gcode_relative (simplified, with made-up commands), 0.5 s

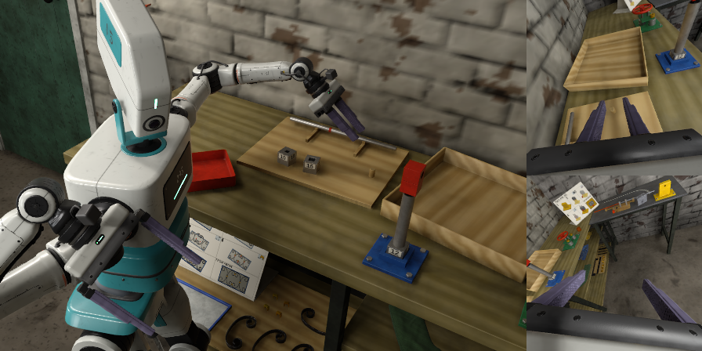R 250 -378 333, 76 1 -65, -37 -82 -44, 128. L 552 506 183, 72 -16 -67, -35 -93 -15, 39. Base. Camera 503 -999 1025, -13 82 -56, 99 17 2

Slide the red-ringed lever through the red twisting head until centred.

T2 G91 G1 X-33.7 Y107.4 Z-44.4 A2.8 B1.2 C0.4 S38.5
